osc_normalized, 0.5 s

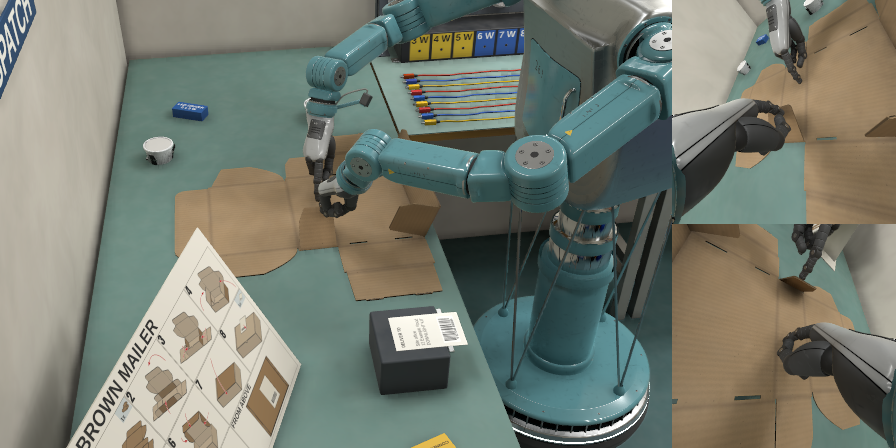R 554 -177 785, -13 -17 -98, 61 76 -22, 0, tips 33 78 94, 29 111 121, 6 40 64. L 582 69 828, -4 8 -100, -48 87 9, 0, tips 33 -78 94, 32 -116 118, 5 -41 64. Base. Camera 915 1273 1753, -21 -78 -59, -96 27 -1

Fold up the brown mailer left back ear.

[0.000, 0.000, 0.000, 0.000, 0.000, 0.000, 1.00, 0.000, 0.000, 0.000, 0.000, 0.000, 0.000, 0.000, 0.000, 0.000, -0.019, -0.157, -0.262, 0.000, 0.000, 0.000, 1.00, 0.000, 0.000, 0.000, -0.016, 0.029, 0.019, 0.000, 0.000, 0.000, 0.000, 0.000, 0.000]
